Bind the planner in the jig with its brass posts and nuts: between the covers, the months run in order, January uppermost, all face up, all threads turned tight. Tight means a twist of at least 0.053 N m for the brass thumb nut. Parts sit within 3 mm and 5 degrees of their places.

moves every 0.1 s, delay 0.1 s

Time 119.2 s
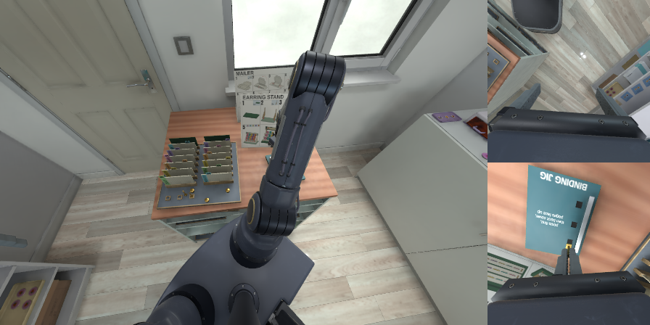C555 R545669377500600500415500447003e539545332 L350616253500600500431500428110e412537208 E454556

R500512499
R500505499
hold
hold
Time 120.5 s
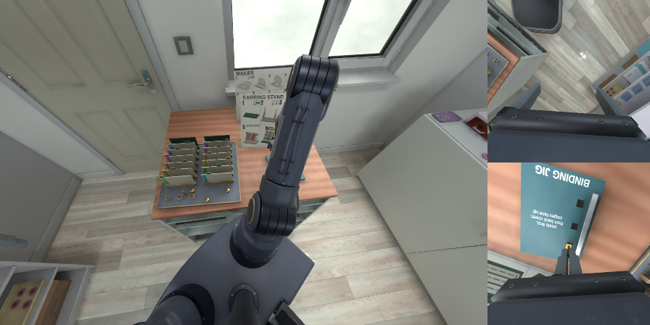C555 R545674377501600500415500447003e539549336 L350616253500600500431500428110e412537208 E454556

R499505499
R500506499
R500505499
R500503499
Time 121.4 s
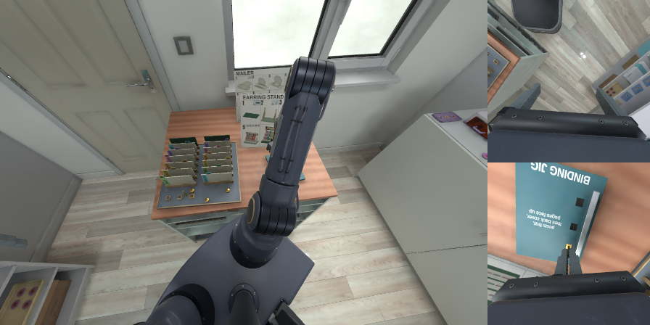C555 R544677377500600500415500447003e539551338 L350616253500600500431500428110e412537208 E454556

hold
hold
hold
hold
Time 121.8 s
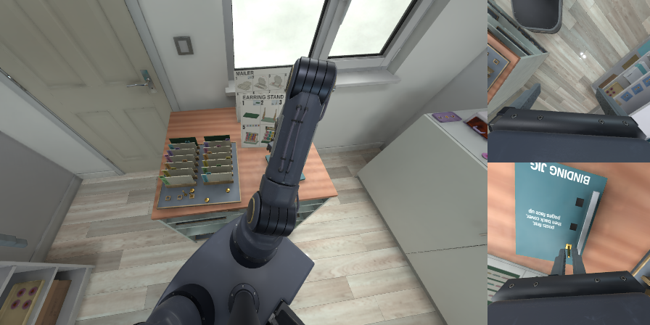C555 R544677377500600500415500447019e539551338 L350616253500600500431500428110e412537208 E454556

hold
hold
R501495499
R501487499
R496480495
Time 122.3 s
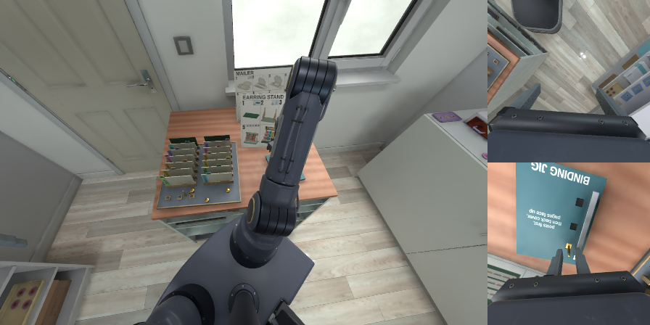C555 R544676377500600500415500447022e539550337 L350616253500600500431500428110e412537208 E454556

R487479489500501500500
R477483480500503500500
R467490472500505499500
R461496467500505500500
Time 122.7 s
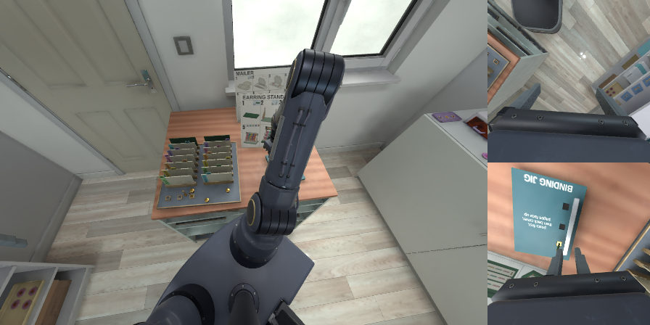C555 R539669373500600500414500448022e537544330 L350616253500600500431500428110e412537208 E454556

R459499466500505500500
R458499465500505500500
R459498466500505500500
R459498466500505500500
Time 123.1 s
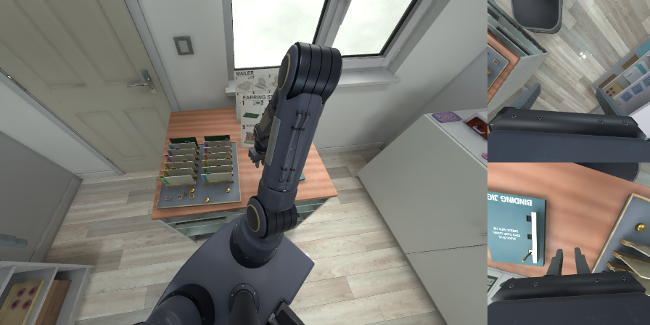C555 R520668357500600500410501456022e532539325 L350616253500600500431500428110e412537208 E454556

R459498466500505501500
R458499467500505501500
R458499469500506500500
R456498472499506500500e475499497
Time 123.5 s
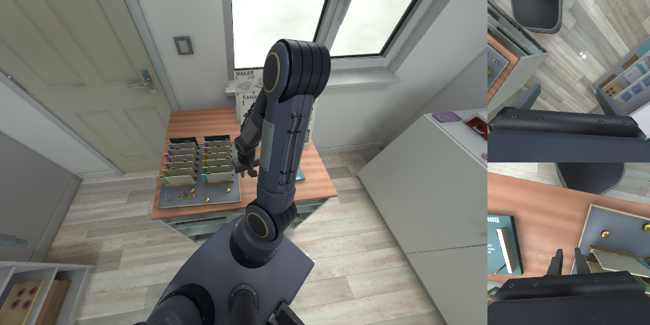C555 R502667343500600501407500462022e524537321 L350616253500600500431500428110e412537208 E454556

R455498476499506501500e474500498
R454499480500506501500e470501497
R452499483500506500500
R451498486500506500500
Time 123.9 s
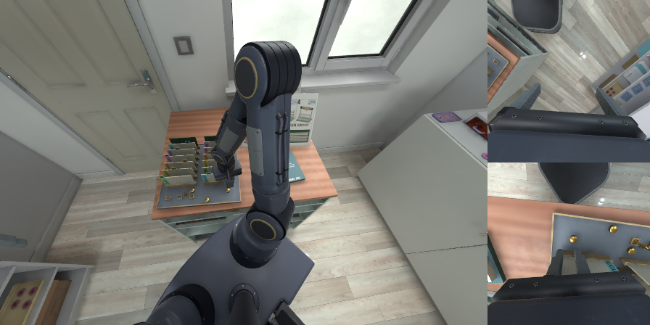C555 R483667334500600501404501470022e512536319 L350616253500600500431500428110e412537208 E454556

R449498489500506501500
R449498492500506501500
R449498495500506501500
R447498496500506501500
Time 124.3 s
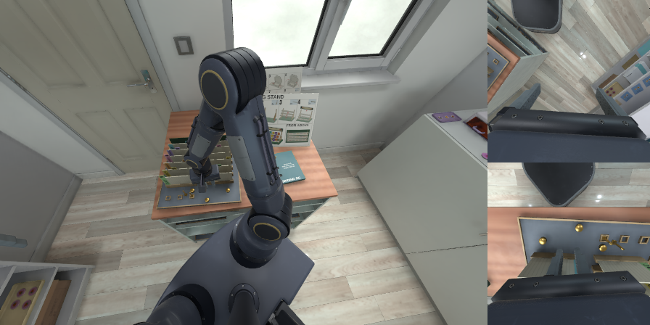C555 R461666330501600501402501479022e498538317 L350616253500600500431500428110e412537208 E454556

R447499495499506501500
R450499495499506500500
R452500496500505500500
R461505497501504501500
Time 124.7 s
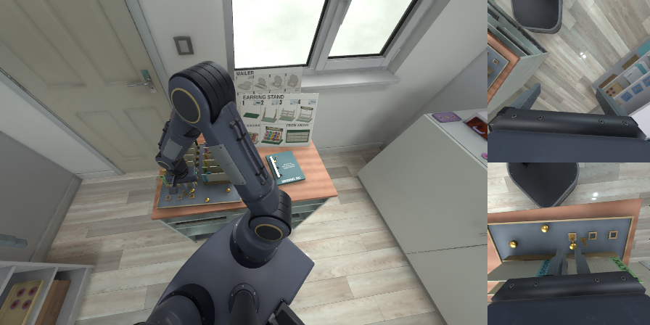C555 R439666328501600500401501488022e484543314 L350616253500600500431500428110e412537208 E454556

R479513498
R493514499500501501500
hold
R501501501
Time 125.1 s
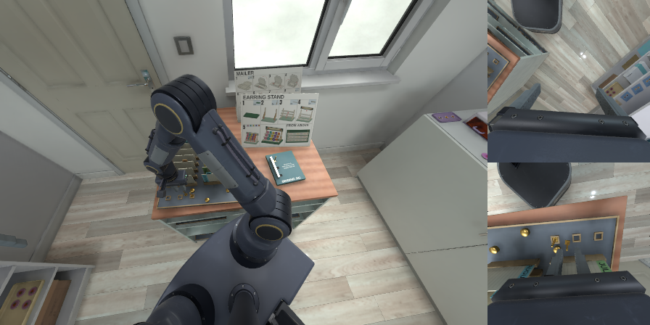C555 R431670327500600500400500491022e475548313 L351616253500600500431500428110e412537208 E454556

hold
hold
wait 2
R502499501
hold
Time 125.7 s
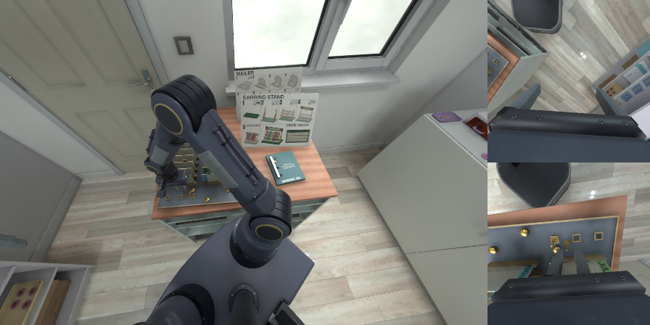C555 R430670327500600500400500491022e475548314 L350616253500600500431500428110e412537208 E454556

R502500500
hold
hold
R502503500
R502507500
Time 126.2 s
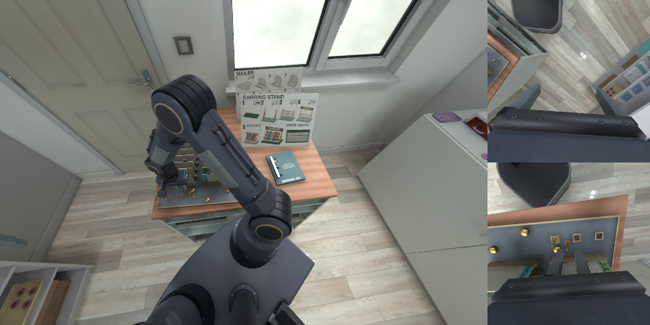C555 R431671327500600500400500491022e475548314 L350616253500600500431500428110e412537208 E454556

R503512500
R502514500
R503514500
R502510500
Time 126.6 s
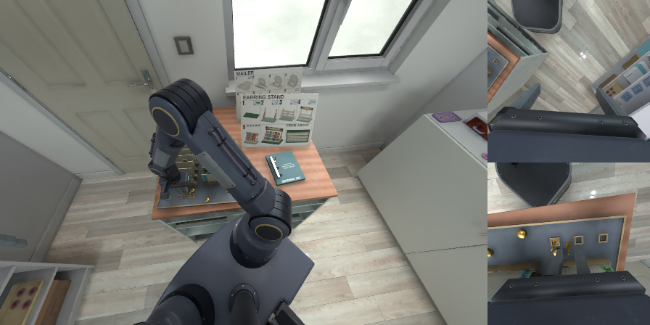C555 R431676327500600500400500491022e473551315 L350616253500600500431500428110e412537208 E454556

hold
R501501500
hold
hold
R501499500500500500478
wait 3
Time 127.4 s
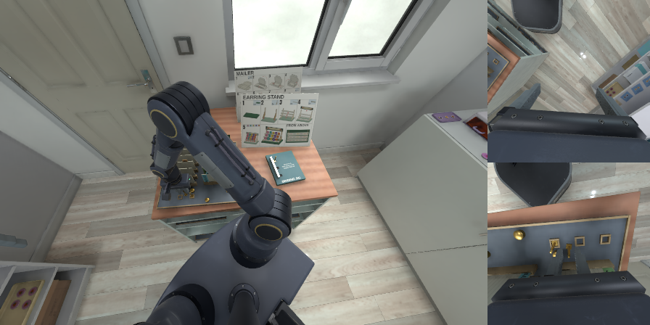C555 R432678327500600500400500491022e471552315 L351616253500600500431500428110e412537208 E454556

hold
hold
hold
hold
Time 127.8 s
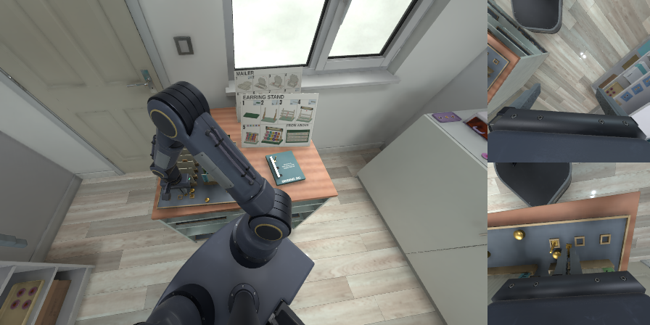C555 R432678327500600500400500491003e471552315 L351616253500600500431500428110e412537208 E454556

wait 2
R501494500
R501487500
R501475500
R503467500
R509466501
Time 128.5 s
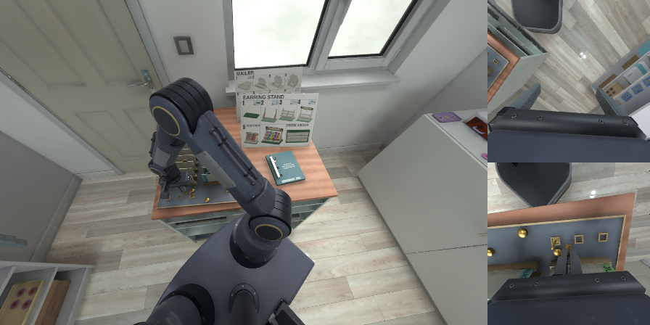C555 R432673327500600501400500491003e474549314 L351616252500600500431500428110e412537208 E454556

R519473503500499500500
R532482506500497500500
R544490508500496500500
R552497509500496499500
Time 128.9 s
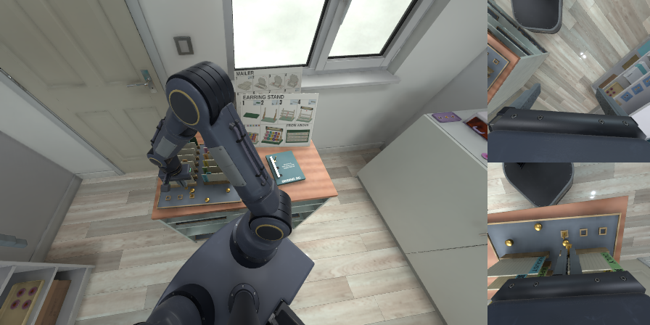C555 R437662329500600501401500489003e486541313 L351616253500600500431500428110e412537208 E454556

R554500510500495499500
R555500511500495500500
R555499511500495500500
R555500511500496500500
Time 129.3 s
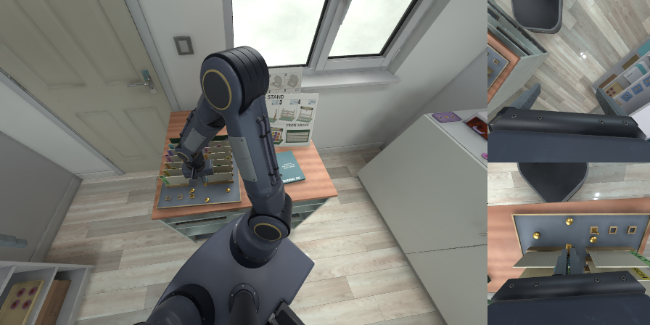C555 R461661333500600501402500482003e501537316 L350616253500600500431500428110e412537208 E454556

R556500512500496499500
R554500513500495499500
R553499515500495499500
R552500517500496500500
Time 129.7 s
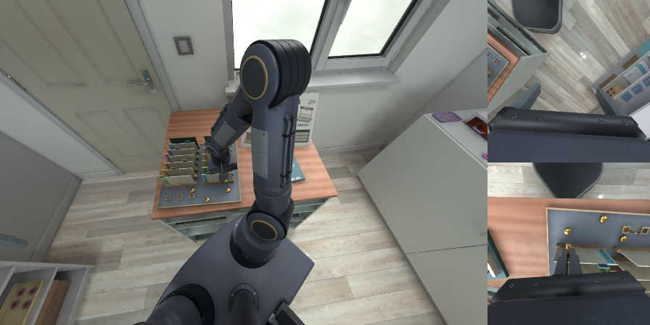C555 R483661339500600500403500475003e517535316 L350616253500600500431500428110e412537208 E454556

R552500518500496500500
R553500520500495500500
R552499521501495499500
R551500522501495499500
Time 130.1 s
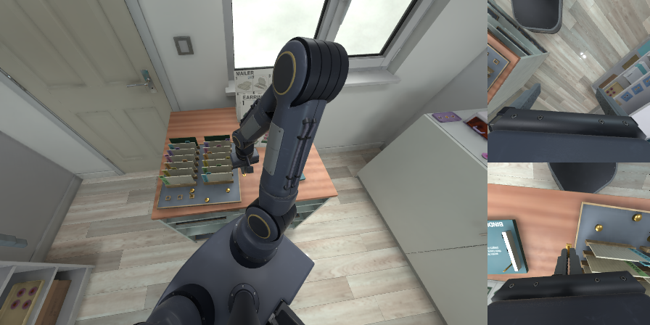C555 R505661346499600500405499469003e529534315 L350616253500600500431500428110e412537208 E454556

R550500522500495499500
R551500523500495500500
R550500523500495500500
R549501522500496500500
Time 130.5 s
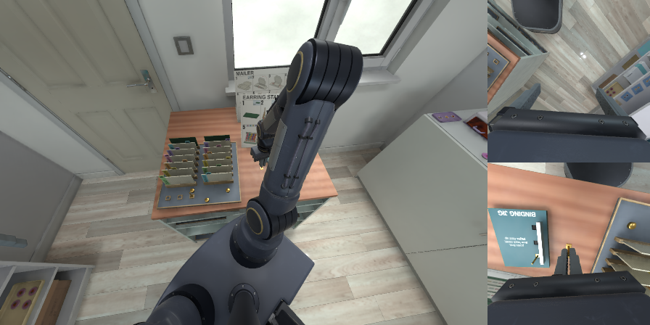C555 R526661356500600500407500463003e534535316 L350616253500600500431500428110e412537208 E454556

R544503519500496499500
R533509514501496499500
R523516509
R512521504
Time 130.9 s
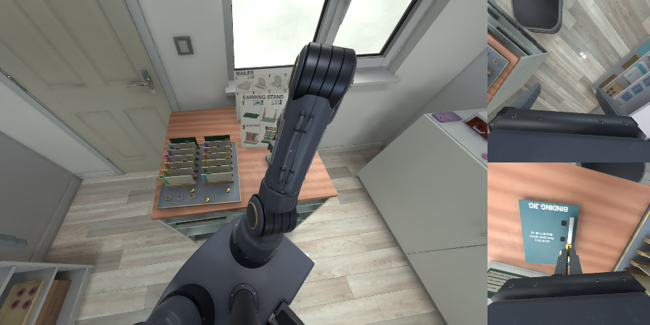C555 R543662364500600500409500458003e536539322 L350616253500600500431500428110e412537208 E454556

R504523501
R500519500
R500512499
R500506499
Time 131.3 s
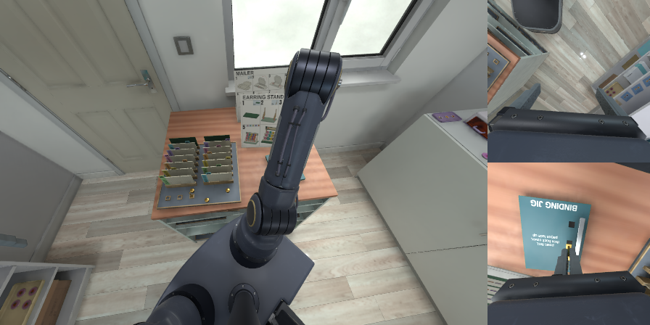C555 R547672366500600500410500457003e536544330 L350616253500600500431500428110e412537208 E454556

hold
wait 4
R500499499
hold
hold
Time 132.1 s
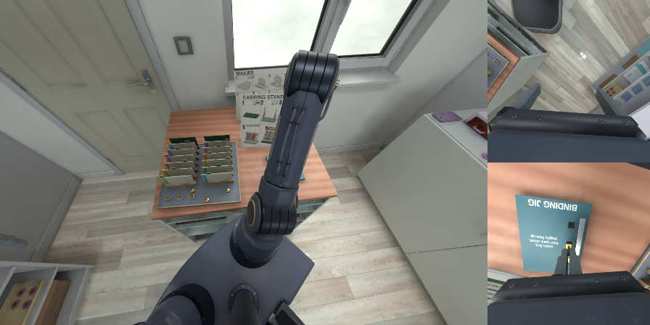C555 R547673366500600500410501457003e536545332 L350616253500600500431500428110e412537208 E454556

hold
R500502499500499501500
R500504498
R500506499500499500500
R500506499
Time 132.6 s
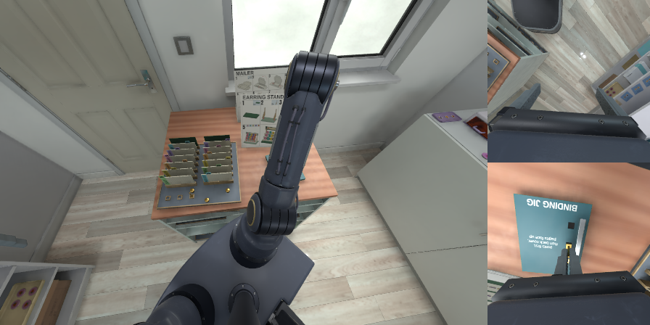C555 R547675365500600500410500456003e537545332 L350616253500600500431500428110e412537208 E454556

R500505499
R501503499
R500502499
hold
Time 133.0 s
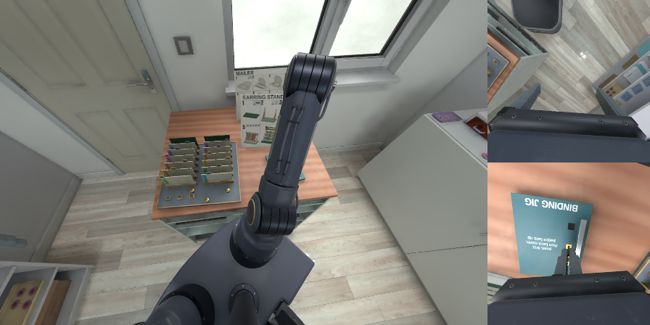C555 R547677365500600500410500456003e537547334 L350616253500600500431500428110e412537208 E454556

hold
R500500499500500500518
hold
hold
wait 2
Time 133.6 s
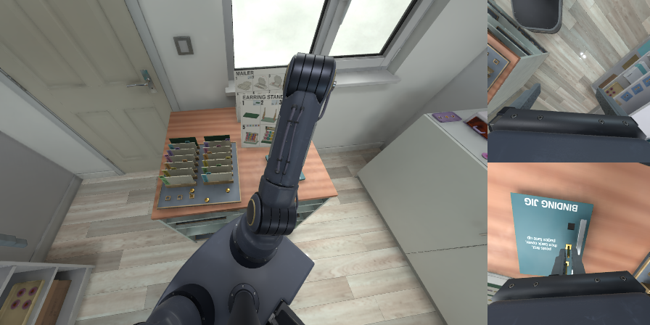C555 R547677365500600500410500456011e536547335 L350616253500600500431500428110e412537208 E454556

hold
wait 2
R501495499
R501487499
R496480497
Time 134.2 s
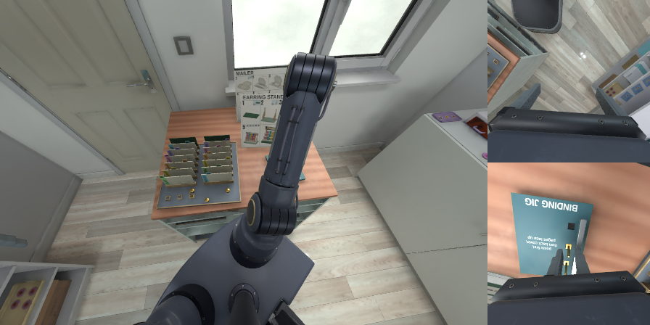C555 R547676365500600500410500456021e536547334 L350616253500600500431500428110e412537208 E454556

R487478492
R475482486
R463491480
R456497477
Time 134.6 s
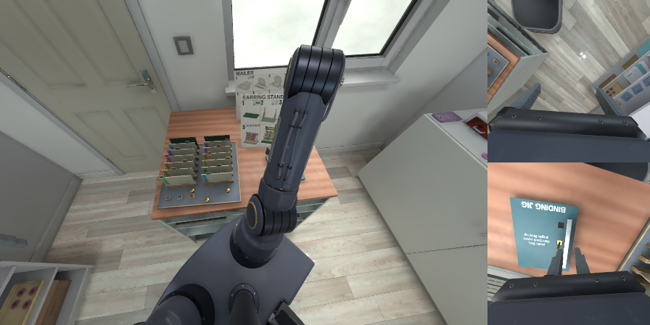C555 R539668361500600500410500456021e534541326 L350616253500600500431500428110e412537208 E454556

R454498475
R454498475
R454498475
R453499476
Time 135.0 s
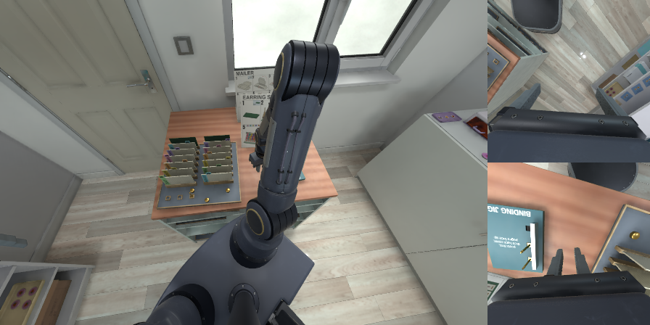C555 R522667353500600500410500456021e529537321 L350616253500600500431500428110e412537208 E454556

R453499477500501501500
R453498478
R453498478
R452498480
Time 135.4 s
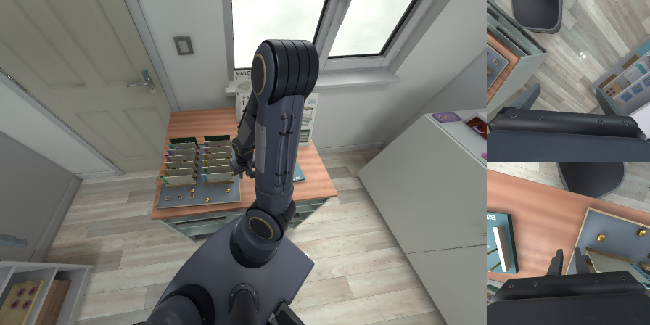C555 R502667343500600501410500456021e519536319 L350616253500600500431500428110e412537208 E454556

R451498482
R450498484
R450498485500501500500
R449498486
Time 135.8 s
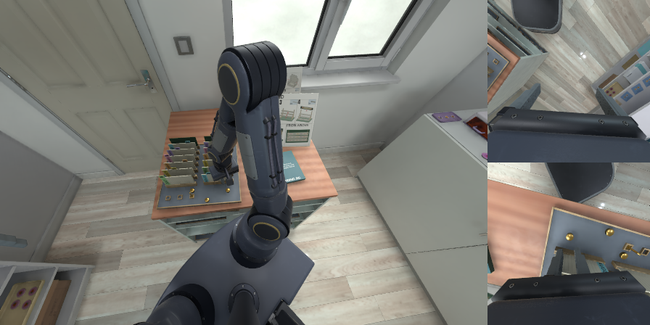C555 R482667336500600501410500456021e505536316 L350616253500600500431500428110e412537208 E454556

R449498487
R450498488
R451498488
R451499488499500501500
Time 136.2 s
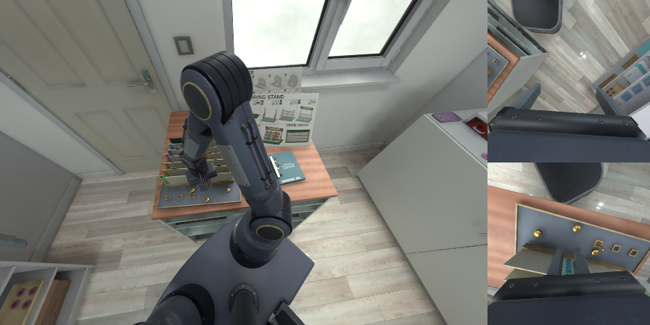C555 R458666329501600501410501457021e492538311 L350616253500600500431500428110e412537208 E454556

R453501489
R463506491
R480513495
R494513499
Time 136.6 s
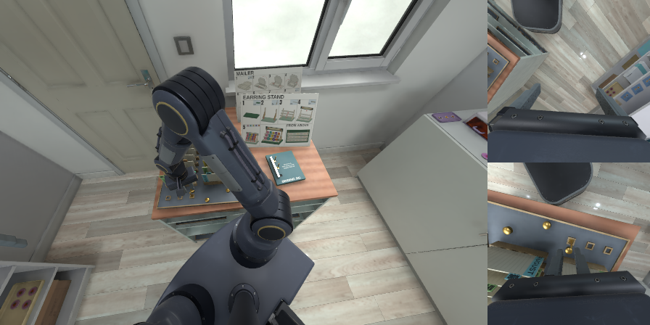C555 R440668325500600500410500457021e480542308 L350616253500600500431500428110e412537208 E454556

R500507500
hold
hold
hold
hold
